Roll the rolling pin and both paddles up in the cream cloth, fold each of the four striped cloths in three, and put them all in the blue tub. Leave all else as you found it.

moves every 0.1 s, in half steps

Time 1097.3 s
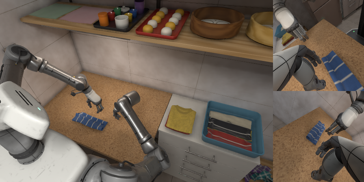C545 R463723417513599501410512542050t513518634i526584635m507584635r489543571e513702334 L411723440479598507412478541050t513483634i526416635m507416635r489456571e346606426

R410502507501500511500e500478532 L406502509497500495500
R410504507501500511500e496478530 L408504508496500493500
R412510506501500511500e498474533 L408510508494500490500
R412520506502500512500e504470535 L409518510494500485500
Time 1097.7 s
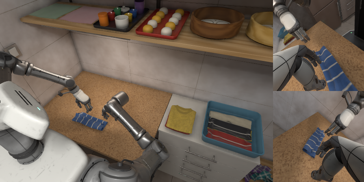C545 R443725419507600501409506542050t513518634i526584635m507584635r489543571e512697341 L392725442486599504410486542050t513483634i526416635m507416635r489456571e328610419

R415526504502500512500e504470535 L409526510495500482500
R421528503501500513500e483486526 L415528509495500482500
R430526503501500511500 L424526508495500482500
R444524502500500509500 L441522506496500484500
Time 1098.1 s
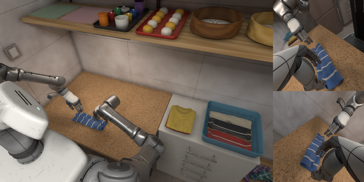C545 R427730420500600501409499542050t513518634i526584635m507584635r489543571e509694346 L376731445499600500409500542050t513483634i526416635m507416635r489456571e315618412

R457518501501500506500 L455516502498500488500
R478508498 L478508501
R495502498502500503500 L493502499
hold
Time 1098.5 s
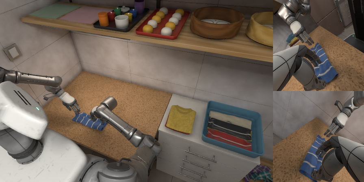C545 R422732421497600501409496542050t513518634i526584635m507584635r489543571e504695346 L371733445504600499409504542050t513483634i526416635m507416635r489456571e312622410

R503498498
hold
hold
hold
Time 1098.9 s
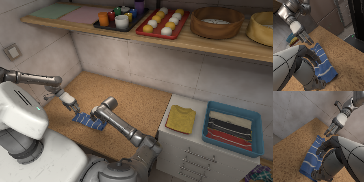C545 R422732421497600502409496542050t513518634i526584635m507584635r489543571e505696346 L371733445503600499409503542050t513483634i526416635m507416635r489456571e312622410

hold
R502498496 L503498498
R504498495 L505498497
L505498497
hold
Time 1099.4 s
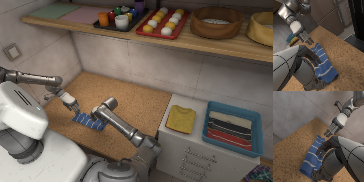C545 R423732420497600502409496542050t513518634i526584635m507584635r489543571e505696345 L372733445503600499409503542050t513483634i526416635m507416635r489456571e312622410

hold
R502504499 L503504498t500501500i500499500m500499500
R503512501 L505512497t500502500i500498500m500498500
R503524501 L508522498m500498500
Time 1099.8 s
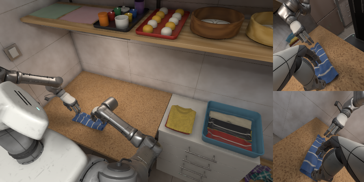C545 R423734421497600502409496542050t513518634i526584635m507584635r489543571e505696345 L372734445503600499409503542052t513483634i526415635m507415635r489456571e313623411

R504532502499500498500 L509528500498500501500
R503536501 L508532498
R502536499 L505534497e519528512
R501536497 L502534496e519526512
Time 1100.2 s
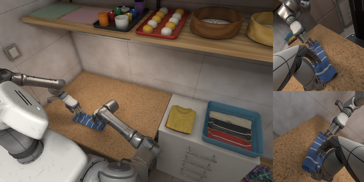C545 R424741421497600501409497542050t513518634i526584635m507584635r489543571e503697344 L374741445503600498409504542054t513484634i526414635m507414635r489456571e315628413

R501534497 L502534496
R502526496 L501528497
R501516497 L502516499
R501508497 L501508497
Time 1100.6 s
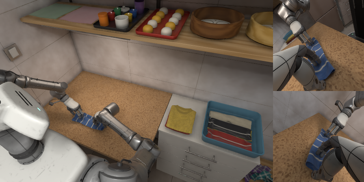C545 R424747421497600501409497542050t513518634i526584635m507584635r489543571e502699343 L374747445503600498409504542054t513484634i526414635m507414635r489456571e317632414

hold
hold
hold
R501500497 L501498497
R501502497 L501500497
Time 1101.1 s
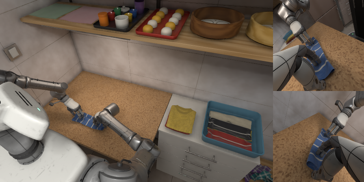C545 R424748421497600501409497542050t513518634i526584635m507584635r489543571e502699343 L374748445503600498409504542054t513484634i526414635m507414635r489456571e317633414

R501502497 L501504497
R501502497 L501504497
R501502497 L501504497
R501504497 L501506497
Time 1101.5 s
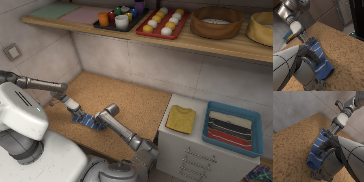C545 R424748421497600501409497542050t513518634i526584635m507584635r489543571e502699343 L374748445503600498409504542054t513485634i526414635m507414635r489456571e318633414

R501506497 Li499499500
hold
hold
R499506498t501506500i500497500m500497500 L502506496t501496500i500504500m500503500
R497504499501500502500t502509500i500493500m500494500 L504504495t501493500i500507500m500507500
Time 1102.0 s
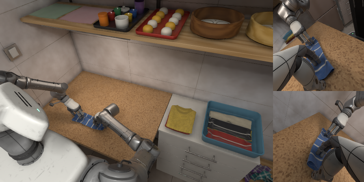C545 R423748421498600501409497542050t513517634i526583635m507583635r489543571e502699343 L374748445503600498409503542054t513485634i525414635m507414635r489456571e318634414

R496504500t502512500i500490500m500490500 L506504494499500498500t502489500i500510500m500510500
R496506500t501504499i500499500m500499500 L506504494t502488500i500511500m500511500
R494506501500500504500t501511499i500499500m500499500r500501499 L506506494499500498500t502489500i500505500m500504500
R494504501t502518497i499496499m500496499r500500497 L506506494498500497500t501494500i500505500m500505500
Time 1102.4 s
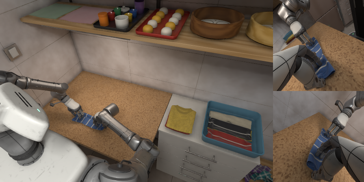C545 R423748422497600501409497542045t513517634i526578635m507578635r489543571e501699343 L375748445504600498409504542039t514479634i526424636m507424635r489456571e318634414

R494502501t503525496i499492499m500492498 L508506493m500504500
R492502502502500503500t502521496r500500497 L509506492498500497500t501494500
R496502500502500503500t501512497i500494499m500494499r500500497 L509504492498500497500t501493500
R497502499t500507498i500495499m500496499r500500497 L511504491497500495500
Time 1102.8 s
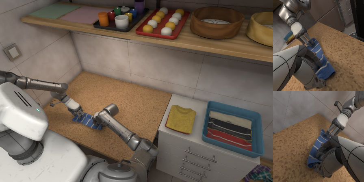C545 R421749422495600502409495542013t517540631i525570634m507570633r489543567e500700343 L376748444504600498409505541038t513481635i525427636m507427635r489456571e318634414

R498502501501500502500t499505499i500495499m500496500r500501497 Lt502490499
Rt499503500m500497500r500501497 Lt501492499i500501500
Rt499500501r500501497 Lt502485498i500504499m500503499r500500499
Rt498497502i500499501m500500501r500501497 Lt502478496i499507498m500506498r500500497
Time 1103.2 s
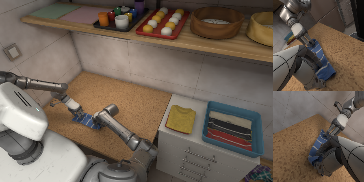C545 R421749423494600502409494542006t518544631i525566634m507566633r489544563e500700343 L376748444505600497409506541038t513483635i525429635m507428635r489456571e318634414

Rt498495502i500500501m500501501 Lt503474495i499508498m500507498
Rt498495502m500501501r500501499 Lt502481495i499506498m500506498r500500497
Rt499496501r500500501 Lt500492498i500504499r500500497
Rt499497501r500500503 Lt499501500i500502500m500502500r500500497
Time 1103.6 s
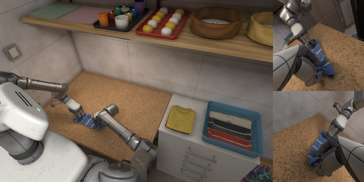C545 R421749423494600502409494542011t517540633i525567634m507567634r489545562e500700343 L377749444506600496409507541008t517459631i525436633m507435633r489456568e318635414

Rt499496501i500500501m500501501r500499504 Lt498504502i500500501m500500501r500500497
Ri500501501r500499504 Lt498505502m500499502r500499497
Rt499496501r500499503 Lt499505502
Ri500501500r500499503 Lt499503501i501500501
